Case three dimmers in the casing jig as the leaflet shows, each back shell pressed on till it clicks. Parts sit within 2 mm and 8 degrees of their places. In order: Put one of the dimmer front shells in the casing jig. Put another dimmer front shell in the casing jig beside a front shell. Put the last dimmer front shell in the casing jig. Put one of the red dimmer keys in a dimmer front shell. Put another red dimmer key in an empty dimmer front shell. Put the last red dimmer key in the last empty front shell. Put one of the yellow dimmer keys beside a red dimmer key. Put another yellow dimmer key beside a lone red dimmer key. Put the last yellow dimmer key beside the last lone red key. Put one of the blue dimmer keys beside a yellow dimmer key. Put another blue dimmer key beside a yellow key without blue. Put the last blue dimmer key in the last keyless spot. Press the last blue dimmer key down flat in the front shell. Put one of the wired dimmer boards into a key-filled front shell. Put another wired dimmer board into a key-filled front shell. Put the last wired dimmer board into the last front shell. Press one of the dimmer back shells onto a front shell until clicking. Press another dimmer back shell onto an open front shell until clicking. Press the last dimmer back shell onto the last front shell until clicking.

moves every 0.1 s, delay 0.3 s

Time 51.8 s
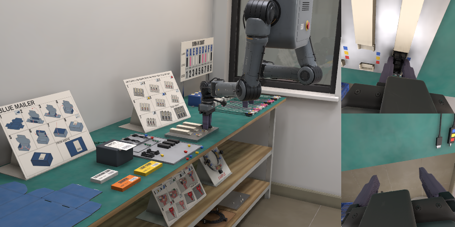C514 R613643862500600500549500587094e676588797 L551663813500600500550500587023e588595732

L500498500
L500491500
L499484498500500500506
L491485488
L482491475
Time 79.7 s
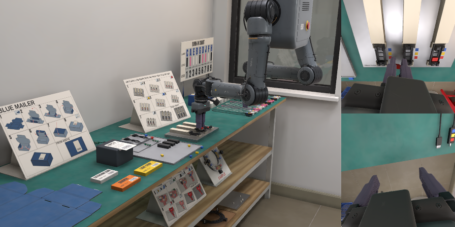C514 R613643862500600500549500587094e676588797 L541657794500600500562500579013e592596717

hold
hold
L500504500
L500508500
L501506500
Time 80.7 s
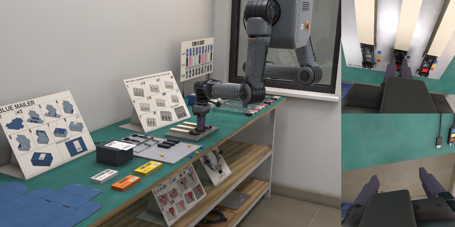C514 R613643862500600500549500587094e676588797 L542661798500600500550500587013e590596722

hold
L500501500500500500510
L500501500500500500506
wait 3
L500501499
L500497499
L500490499
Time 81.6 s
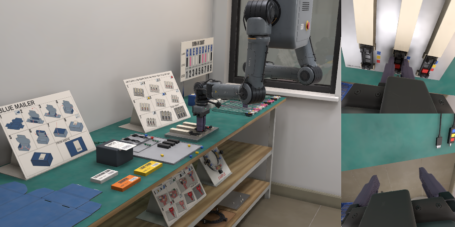C514 R613643862500600500549500587094e676588797 L542662798500600500550500587019e590596723

L493487498500497500500
L480491493499492500500
L465495487500487500500
L452498482500483500500
L445500480500481500500
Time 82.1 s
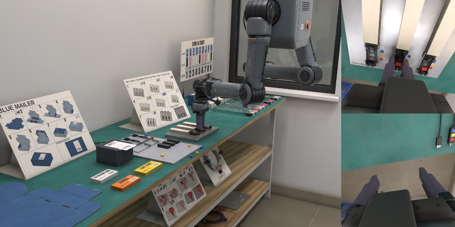C514 R613643862500600500549500587094e676588797 L540658797500600500547500588019e590596722

L443499480500480500500
L443499479500479500500
L443500479500479500500
L446501480499481501500
L450501481499482501500
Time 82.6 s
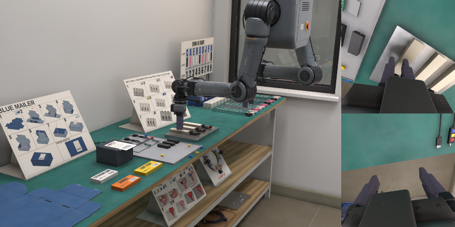C514 R613643862500600500549500587094e676588797 L512657787501600500514500599019e582595729

L459504484500484501500
L472510490500488501500
L485511495500493500500
L494506498500497500500
hold
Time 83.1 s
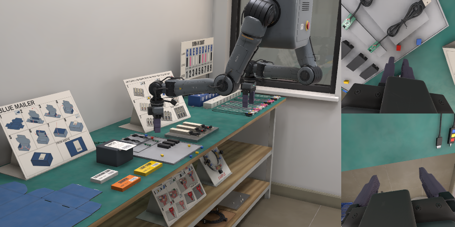C514 R613643862500600500549500587094e676588797 L485659777501600500479500598019e565589737

hold
hold
L500505500500499501500
L500509499500497500500
L501510500
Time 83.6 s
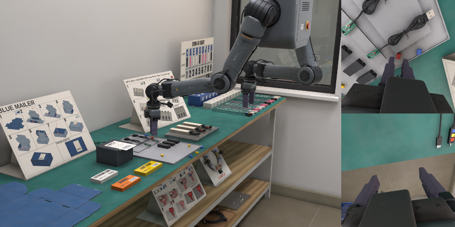C514 R613643862500600500549500587094e676588797 L482661777501600500475500597019e561587739

L500508501500499500488
L500505500
hold
hold
hold
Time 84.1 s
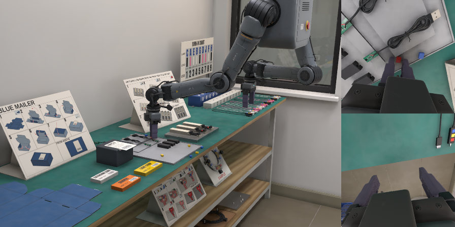C514 R613643862500600500549500587094e676588797 L482665777501600500472500596019e561587740

hold
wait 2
L500488500
L502477498
L516481489
L533490480
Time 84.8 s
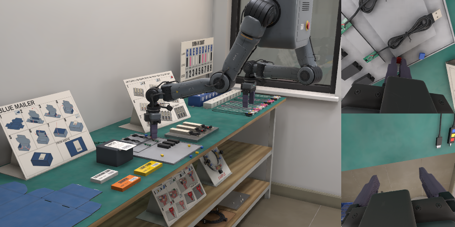C514 R613643862500600500549500587094e676588797 L482666776501600500472500596010e561587740

L546497472
L551500469
L551502468
L547505470
L537512477
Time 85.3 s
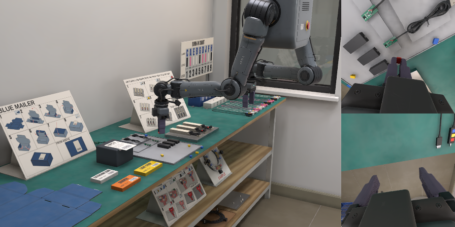C514 R613643862500600500549500587094e675588797 L492657770500600500472500596009e574593729

L525519485
L512516493
L503510498
L500505500
L500503500
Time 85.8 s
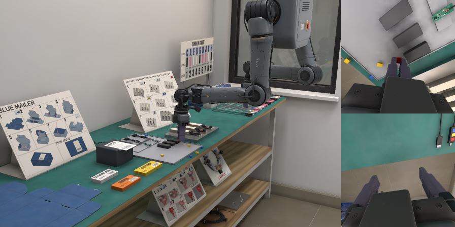C514 R613643862500600500549500587094e676588797 L517662754500600500472500596009e597596717

hold
L500501500
hold
hold
L500500500500500500509
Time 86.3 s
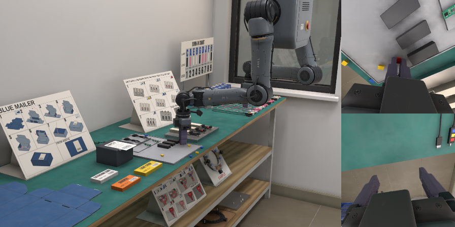C514 R613643862500600500549500587094e676588797 L518665754501600500472500596009e598596718

hold
hold
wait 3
L500498500
L500492500
L500487500500498500504
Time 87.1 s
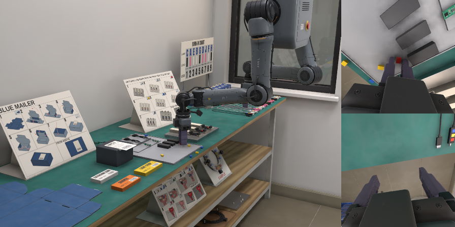C514 R613643862500600500549500587094e676588797 L518666754501600500472500596018e598596718

L500490499500490500500
L500496499500480500500
L499499498500470500500
L499499498500462500500
L499499497500459500500
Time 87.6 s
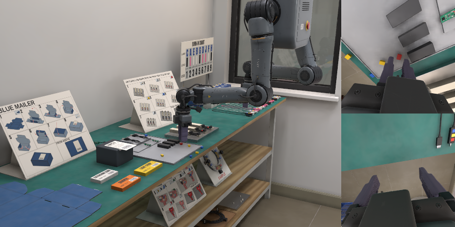C514 R613643862500600500549500587094e676588797 L518661754500600500465500594022e598596716

L499500497500458500500
L498500497500458500500
L499500497499459500500
L499500497499462500500
L499500498500466500500
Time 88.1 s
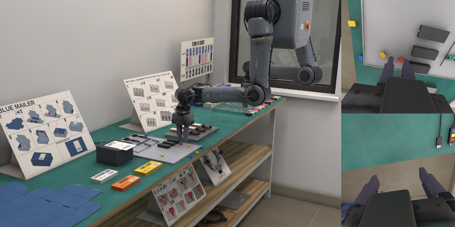C514 R613643862500600500549500587094e676588797 L517661752500600501409500541022e596596719

L499500498500473499500
L499500498500480499500
L499500499500489500500
hold
hold
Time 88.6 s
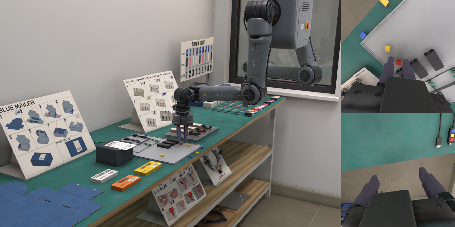C514 R613643862500600500549500587094e676588797 L516661751500600500403500477022e592596722

hold
L499505500500500500500
L500510501500499500500
L501509502
L500505500500500500487
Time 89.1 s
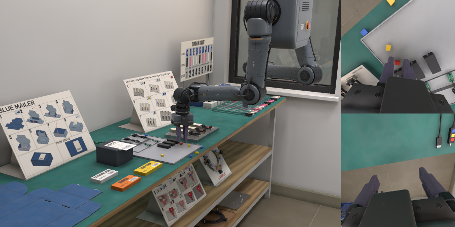C514 R613643862500600500549500587094e676588797 L516661751500600501404500471022e592596723

L499503499
hold
hold
L500500500
hold
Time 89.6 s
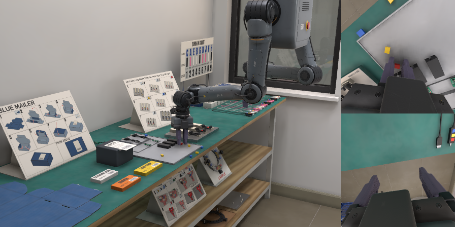C514 R613643862500600500549500587094e676588797 L516665751500600501404501471014e593595729

L500500500500500500496
L500500500500500500504
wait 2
L500492500
L500485500500502500500
L501484502500512500500
L504486506500524500500
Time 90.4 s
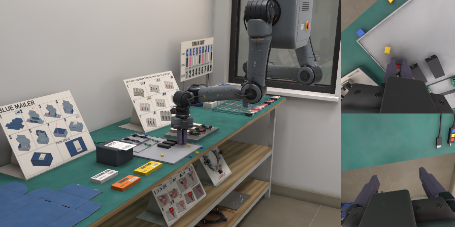C514 R613643862500600500549500587094e676588797 L516665751500600501404501471013e594595729

L507489512500532500500
L509492516500536500500
L509495519500538500500
L510498519500538500500
L510500520501538499500
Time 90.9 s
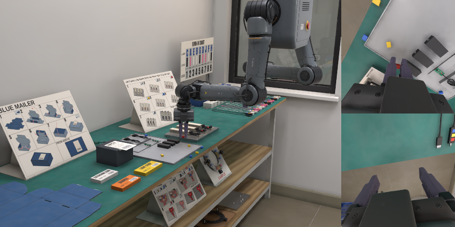C514 R613643862500600500549500587094e676588797 L518657755500600500401500510013e590596716

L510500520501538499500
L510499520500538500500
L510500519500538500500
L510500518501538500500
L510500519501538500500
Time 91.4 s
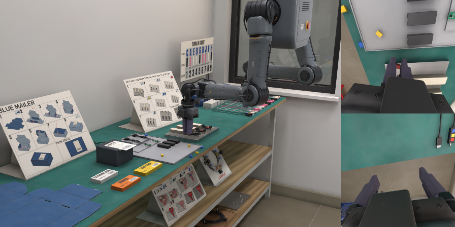C514 R613643862500600500549500587094e676588797 L523656765501600500429500570013e592596714

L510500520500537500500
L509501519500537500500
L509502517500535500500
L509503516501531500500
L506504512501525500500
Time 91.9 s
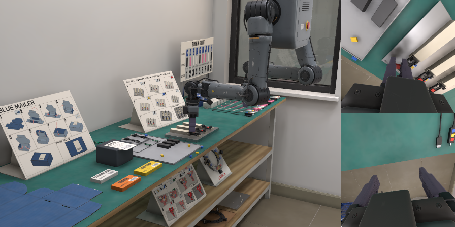C514 R613643862500600500549500587094e676588797 L530656776500600499502501600014e593596714

L503505507500518500500
L501503503500509500500
hold
L500500500500500500500
hold
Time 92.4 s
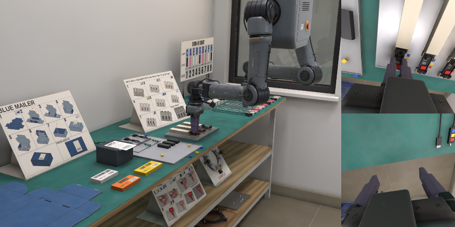C514 R613643862500600500549500587094e676588797 L533658783500600500549500587013e593596716

L500501500
L500505500
L501508500
L501506500
L501504500
L500503500
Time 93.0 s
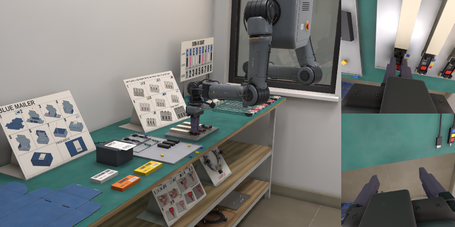C514 R613643862500600500549500587094e676588797 L533659783500600500550500587013e593596716

L500503500
L500502500
hold
hold
L500501500500500500510
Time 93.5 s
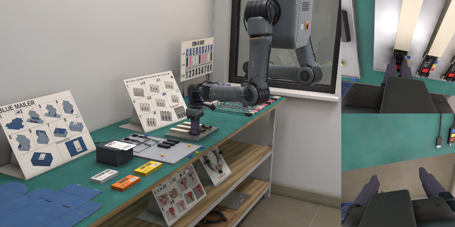C514 R613643862500600500549500587094e676588797 L534662783500600500550500587013e594596717

L500501500500500500506
hold
hold
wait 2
L501497500
L501490500
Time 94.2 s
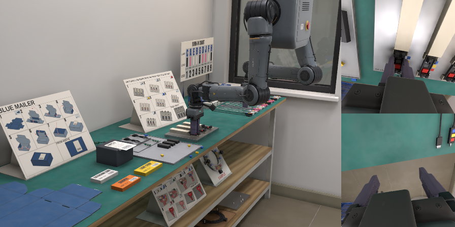C514 R613643862500600500549500587094e676588797 L533662783500600500550500587019e594596717

L498487492500496500503
L494491479500488500500
L492496462500480500500
L490498448500473499500
L488500443500469499500
L488502447499470500500
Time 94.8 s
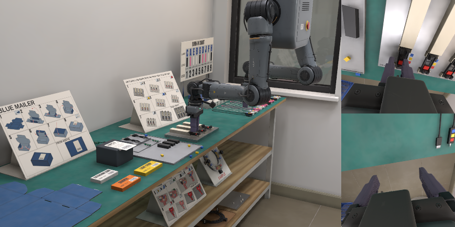C514 R613643862500600500549500587094e676588797 L532657779500600500542500591019e595596714

L490506457499475500500
L493511469500481500500
L496511483500488501500
L498506494499495501500
hold
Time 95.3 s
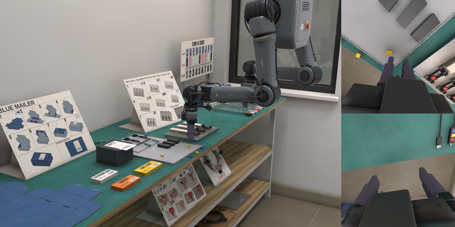C514 R613643862500600500549500587094e676588797 L526658751501600500490500600022e605595710

hold
hold
L500505501500498500500
L500510500500496500500
L500509501
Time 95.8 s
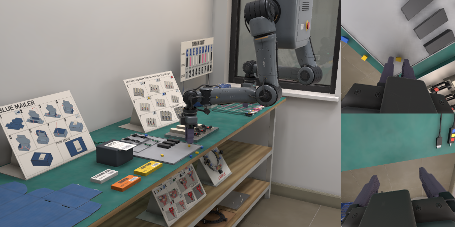C514 R613643862500600500549500587094e676588797 L525661746500600500479500598022e606595712

L500505500500499500487
L499503500
hold
L500501500
hold
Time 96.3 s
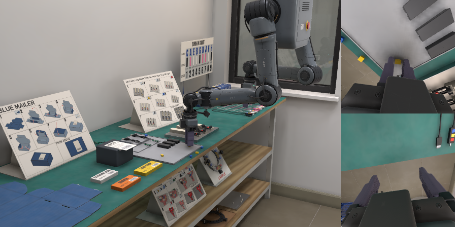C514 R613643862500600500549500587094e676588797 L525664746500600500475500597022e606595714

hold
hold
L500500500500500500496
L500500500500500500504
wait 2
L500495500
L501489502500501500500
L504482511500506500500
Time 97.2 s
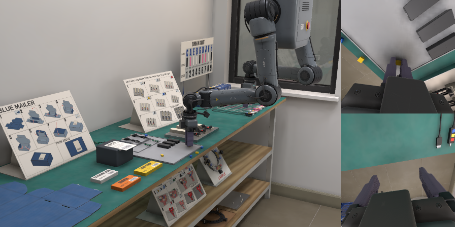C514 R613643862500600500549500587094e676588797 L525665746500600500475500597013e606595714

L508477523500511500500
L514484537500514499500
L518494548500515499500
L520499553501516500500
L520500553501516500500
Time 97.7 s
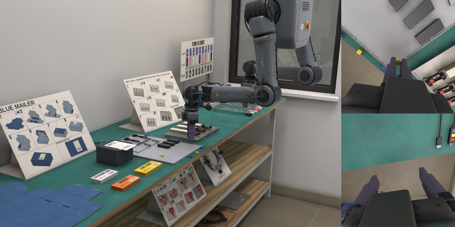C514 R613643862500600500549500587094e676588797 L528657753500600500487500599013e604595709

L520500553501516500500
L519499554501516500500
L520499554500516499500
L520500552500516499500
L518500549501515500500
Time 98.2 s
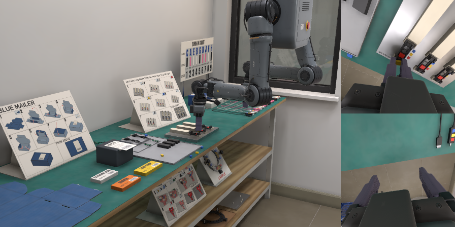C514 R613643862500600500549500587094e676588797 L539656782500600500518500598013e595596711

L517501543501514500500
L513504533501511500500
L508507523500508500500
L505505512
L501501503501501500500
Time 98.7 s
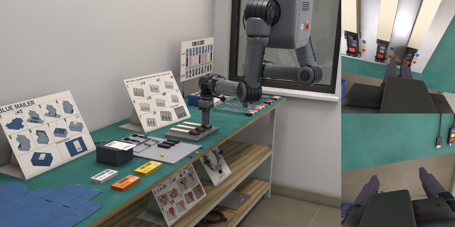C514 R613643862500600500549500587094e676588797 L549657809500600500545500589013e588595727

hold
L500501499
hold
L499503500
L499507499
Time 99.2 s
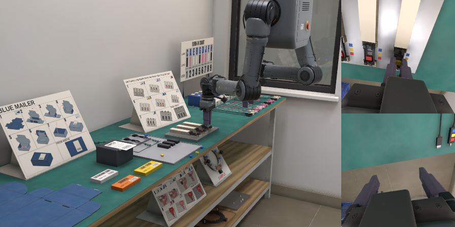C514 R613643862500600500549500587094e676588797 L551658813500600500550500587013e588595732

L500507499
L500505500
L500504500
L500503500
hold
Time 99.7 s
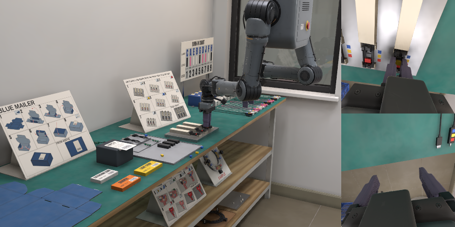C514 R613643862500600500549500587094e676588797 L551661813500600500550500587013e588595732

hold
L500500500
hold
hold
hold
L500500500500500500510
L500500500500500500506
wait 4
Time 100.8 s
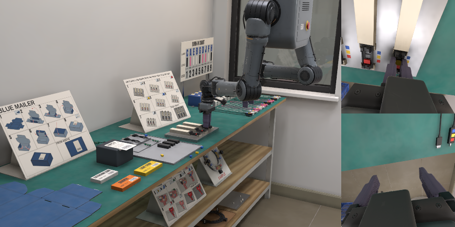C514 R613643862500600500549500587094e676588797 L551661813500600500550500587013e588595732

L500498500
L500492499
L497488495500499500503
L491491484500496500500
L484495471499492500500
L477499457499488500500
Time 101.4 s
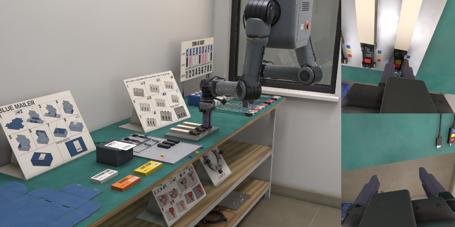C514 R613643862500600500549500587094e676588797 L551660813500600500550500587019e588595732

L473500450500486500500
L472500448500486500500
L472500448500486500500
L472500448500486500500
L471501447499486500500
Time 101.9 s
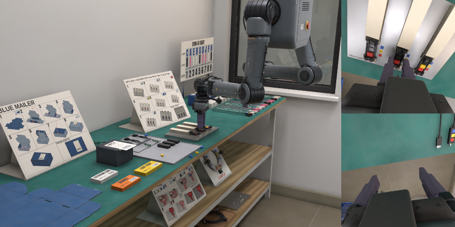C514 R613643862500600500549500587094e675588797 L542657798500600500537500593022e590596721

L471501448499486500500
L471500449500486500500
L472500448500486500500
L472500448499486501500
L471500448499485501500
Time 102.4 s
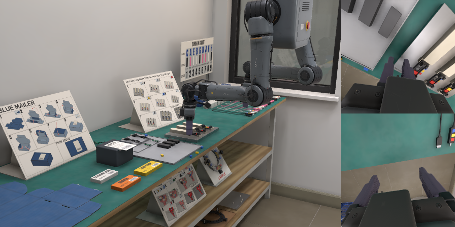C514 R613643862500600500549500587094e676588797 L524657766501600500507500600022e596596714

L470500448500485500500
L471500449500486500500
L472500450499487500500
L474501453499488500500
L478504460499489500500
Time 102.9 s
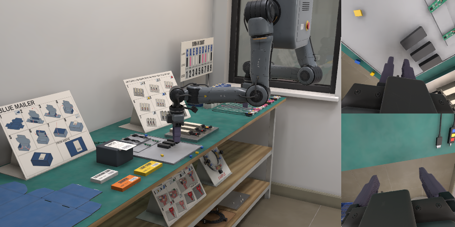C514 R613643862500600500549500587094e676588797 L508657736501600501479499598022e595596717

L484509472499491501500
L491511484500494501500
L497507494500497500500
hold
hold
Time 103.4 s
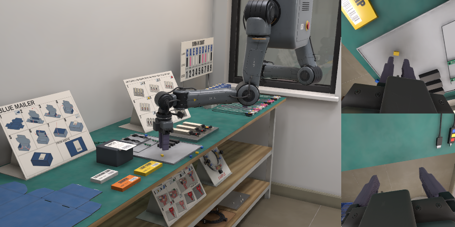C514 R613643862500600500549500587094e676588797 L495659713500600500458500591022e584596718

hold
L499505500
L499510500500499500500
L500509501
L500505501500500500487
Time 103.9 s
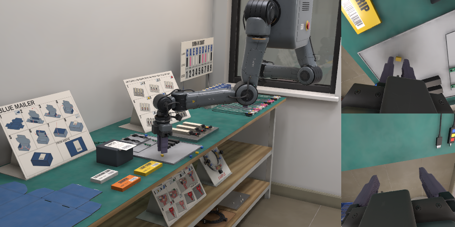C514 R613643862500600500549500587094e676588797 L494661712500600500456500590022e582595719

L500503500
L500502499
L500501500
hold
hold
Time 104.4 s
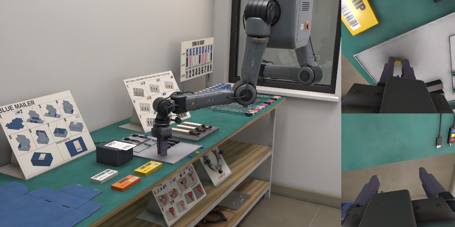C514 R613643862500600500549500587094e676588797 L494665712500600500455500589022e582595720

hold
L500500500500500500496
L500500500500500500504
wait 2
L500495500
L501489502500501500500
L507482512500506500500
L515477526500511500500
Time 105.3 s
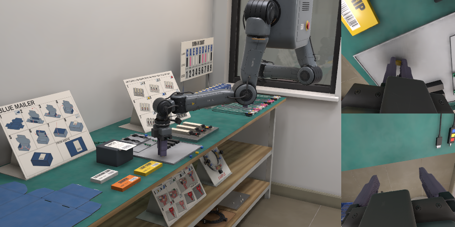C514 R613643862500600500549500587094e676588797 L494665712501600500455500589013e581595720

L523485542500515500500
L529495553500517500500
L532499558500518500500
L531500557501518499500
L530501557501518499500
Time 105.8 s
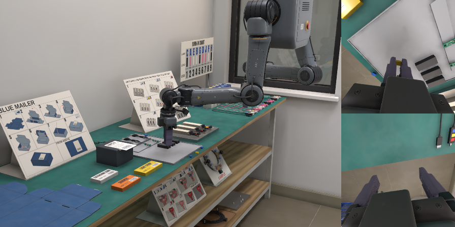C514 R613643862500600500549500587094e676588797 L502656726500600500473500596013e589596717

L531500558501518500500
L532500558500518500500
L531500557500518500500
L530500558501518500500
L530500557501518499500
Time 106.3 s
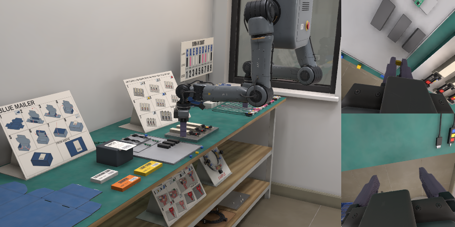C514 R613643862500600500549500587094e676588797 L520656758500600500507500600013e597596713

L529500554501517499500
L525501548501515500500
L519505537500512500500
L513507525500509500500
L507505513
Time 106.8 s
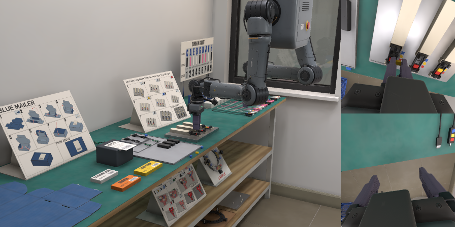C514 R613643862500600500549500587094e676588797 L537656789500600500540500592013e592596716

hold
hold
hold
L500503500
L499506501
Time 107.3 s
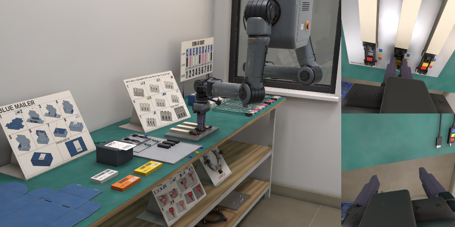C514 R613643862500600500549500587094e676588797 L542659798500600500550500587013e590596722

L499506501
L500505500
L500503500
L500502500
L500501500
